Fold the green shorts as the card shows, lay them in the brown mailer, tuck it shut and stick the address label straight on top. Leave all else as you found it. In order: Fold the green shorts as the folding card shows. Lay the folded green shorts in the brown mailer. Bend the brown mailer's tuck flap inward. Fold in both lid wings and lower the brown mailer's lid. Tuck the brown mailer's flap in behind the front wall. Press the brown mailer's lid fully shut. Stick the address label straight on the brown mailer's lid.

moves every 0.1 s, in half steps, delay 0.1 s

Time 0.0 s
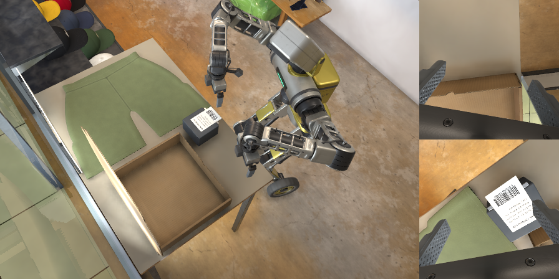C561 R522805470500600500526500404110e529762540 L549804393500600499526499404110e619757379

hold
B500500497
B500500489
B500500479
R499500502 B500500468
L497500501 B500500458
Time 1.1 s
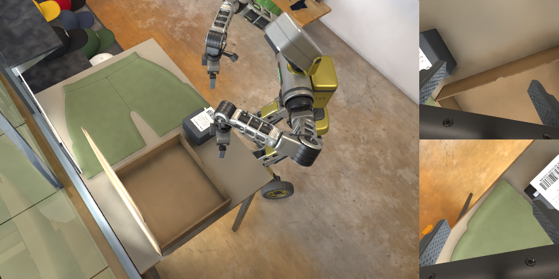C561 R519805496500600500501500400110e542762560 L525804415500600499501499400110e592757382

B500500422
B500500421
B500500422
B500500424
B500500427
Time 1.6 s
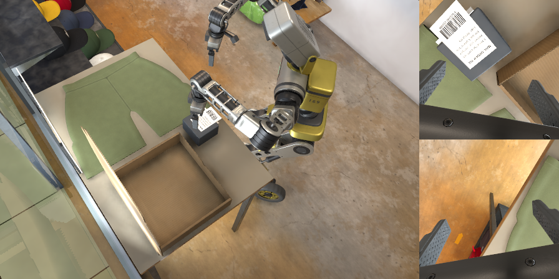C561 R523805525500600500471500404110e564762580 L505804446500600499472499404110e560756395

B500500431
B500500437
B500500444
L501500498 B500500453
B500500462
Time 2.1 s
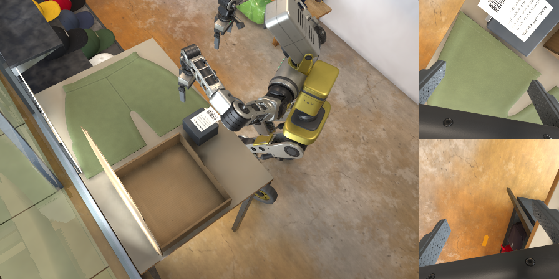C561 R533805548500600500449500414110e587762591 L496804475500600499449499414110e537756413

R499500497 B500500472
B500500483
R499500497 L499500497 B501500493
B508500499
L501500498 B520500501
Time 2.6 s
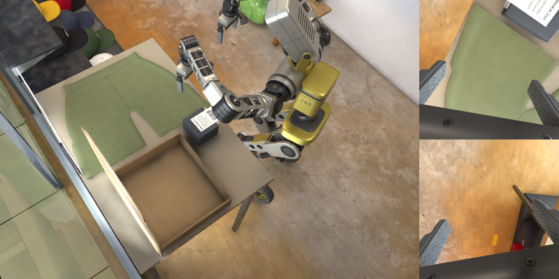C561 R537805554500600500443500418110e596762594 L495804484500600499443499418110e529757421

B535500500
B547500500
B555500500
B560500499
B560500499
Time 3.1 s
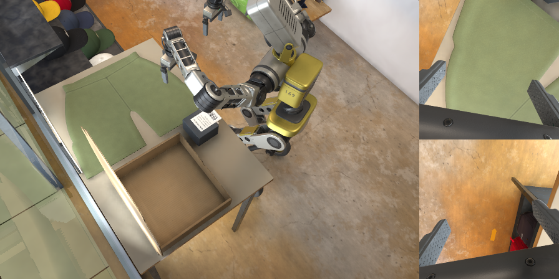C561 R518805567500600500443500418110e579762605 L476804497500600500443499418110e513757432

B556500500
B548500500
B537500500
B523500500
B509500500
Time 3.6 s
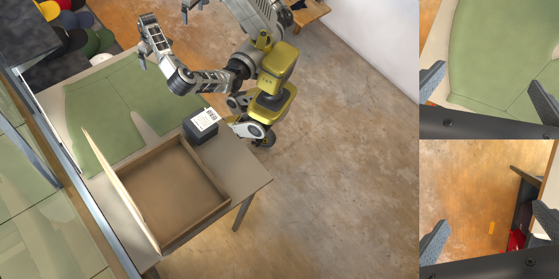C561 R496805582500600500443500418110e556762621 L454804512500600499443499418110e490757448

B502500505
B503500514
B508500524
B512500534
B516501543
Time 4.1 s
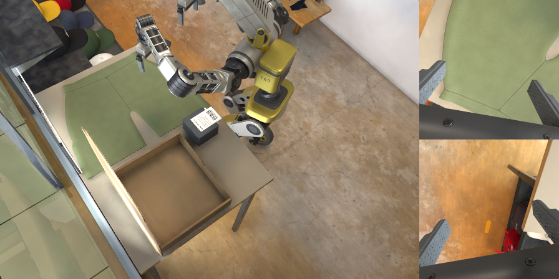C561 R491805579500600500447500415110e549762623 L453804508500600499447499415110e490757447

R499500497 L499500497 B519501552
B521501559
L501500498 B523501565
B524502571
B526502575
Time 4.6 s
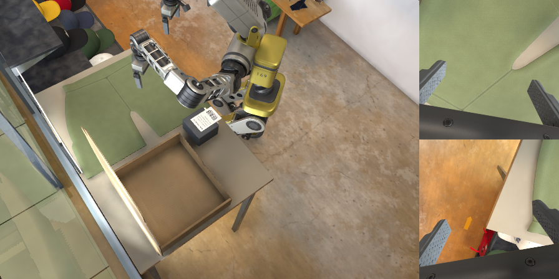C561 R471805564500600500467500406110e521762619 L450804486500600499467499406110e498757436

B527502578
B528502579
B527502580
B527502579
B526502577
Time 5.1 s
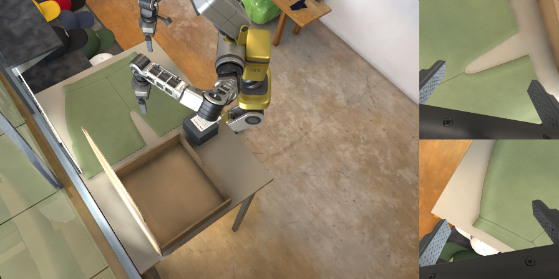C561 R451805537500600500496500400110e482762605 L454804456500600500496500400110e515757422

B525502573
B524501568
B522501562
B519501555
L500500500 B516501547
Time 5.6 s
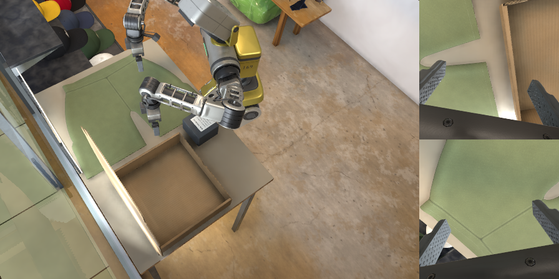C561 R440805510500600500522500403110e452762582 L464804432500600500522500403110e532757415

B513501538
B510500529
R499500502 B506500520
L499500502 B503500510
hold
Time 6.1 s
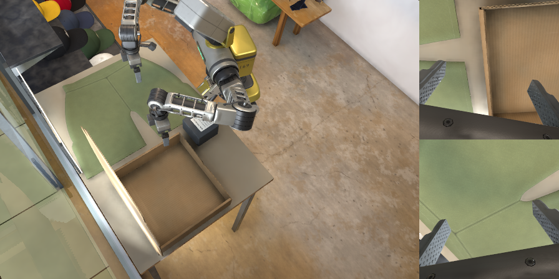C561 R438805497500600500533500406110e440762569 L471804423500600500534500406110e542757414

L497500501
hold
hold
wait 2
L501500496500498500500
L505498493499496502500
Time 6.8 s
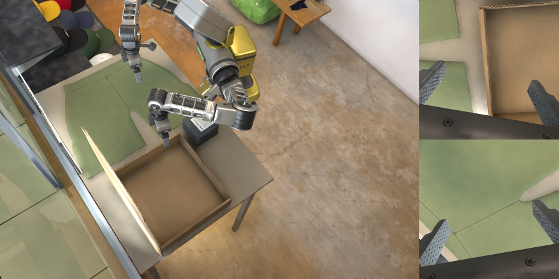C561 R438805497500600500534500406110e440762568 L471804423500600499534499406110e542757414

L507496487501494504500
L508496484501494504500e518504498
L511496481501492504500e522502499
L512496477502488507500e528506499
L516496474501486509500e531512496
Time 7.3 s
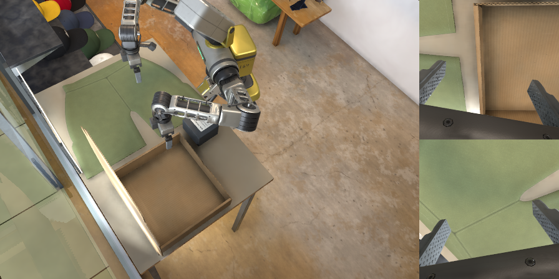C561 R438805497500600500534500406110e440762568 L473803419496600500540501408110e545758413

L517498470503486510500e534516495
L519498469503486510500e535518496
L519500469502484511500e537520496
L519502469504484512500e538524494
L518504468506484513500e536530494
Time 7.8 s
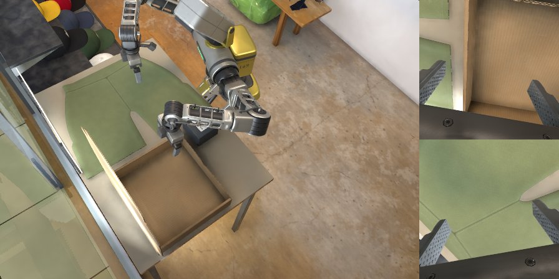C561 R438805497500600500534500406110e440762568 L478803410486599501552509415110e555762412

L518508468508484513500e534534493
L516512472510484514500e535540491
L512514477510484514500e530540492
L507518479510486514500e525546490
L502522484512488515500e519548490
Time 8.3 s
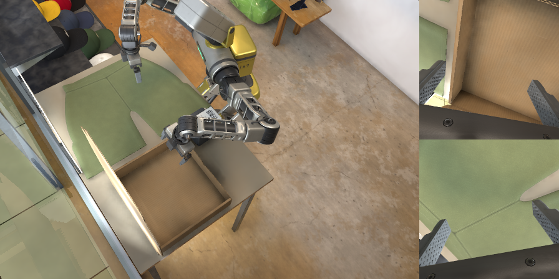C561 R438805497500600500534500406110e440762568 L482805403472596507562523425110e565772410

L495524490512490515500e513554488
L489524496512492513500e507554487
L480522502512494513500e498552487
L472522507512498513500e490552486
L463520515512500515500e482550485
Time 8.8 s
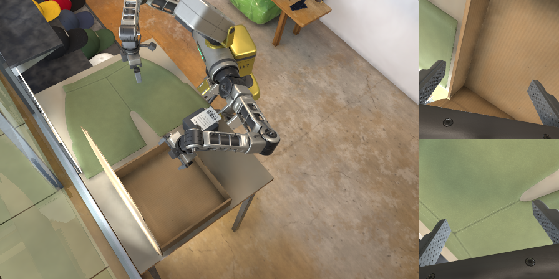C561 R438805497500600500534500406110e440762568 L479812401459590516563540434110e567787406

L456516523510502514500e476546483
L451510530509504512500e467542486
L447506536507508511500e458536485
Re500500500 L446504540506508508500e454528486
L444500544502508507500e450520487
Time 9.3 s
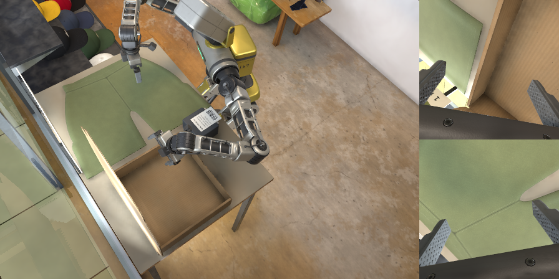C561 R438805497500600500534500406110e440762568 L466815409450583525555553435110e560799402

Re501500498 L442496550501510504500e443510488
L446496551498510499500e438502489
L454492547494508498500e441494492
Re501498503 L457492549491506497500e444484497
Re502500501 L460490547489506496500e445476500
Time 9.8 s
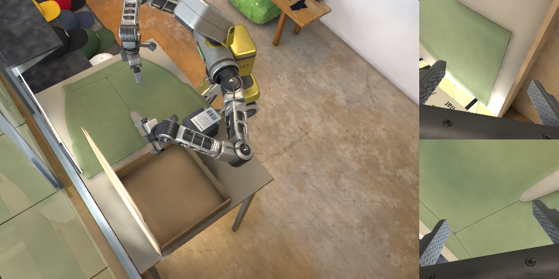C561 R438805497500600500534500406110e440762568 L452814422452583527549552430110e544801400

L461484544484504497500e446472502
L465482539482504498500e449462505
L471480534480504497500e457454508
L475480529480500497500e463454510
L479478524479498499500e466454513
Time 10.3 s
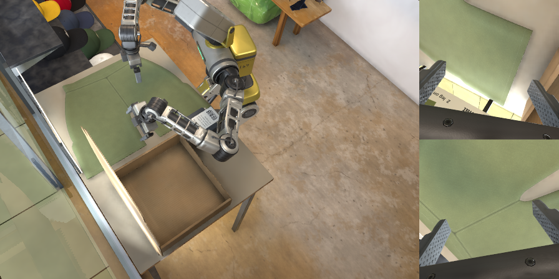C561 R438805497500600500534500406110e440761568 L443810433455588515548538421110e530792401

L481478519477498500500e471452515
L484476516477498500500e475450517
L486474510477496500500e479450518
L490476505477494500500e487450519
L491476501478494503500e491454520
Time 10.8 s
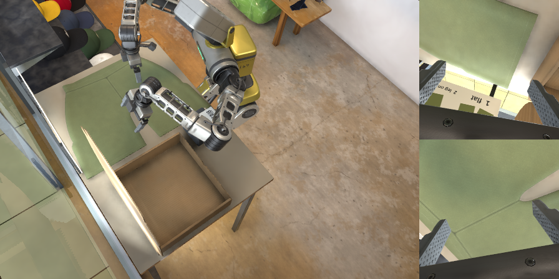C561 R438805497500600500534500406110e440761568 L438803437455589494551520416110e522778405

L494476500480494503500e493458519
L495476496482494502500e496462518
L498476495484494503500e498464518
L498480493484494503500e498470516
L498482495487494502500e499474515
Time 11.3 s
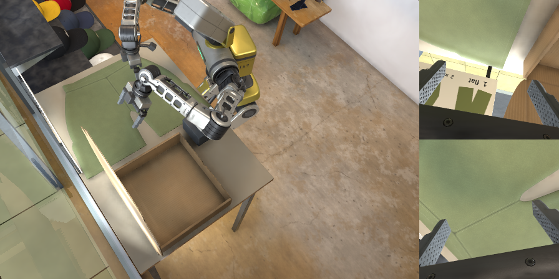C561 R438805497500600500534500406110e440761568 L437797436454585476555506417110e520767410

L499484496489494502500e500478513
L499488496490496503500e503482510
L501492496e502488507
L501496498498498499500
hold
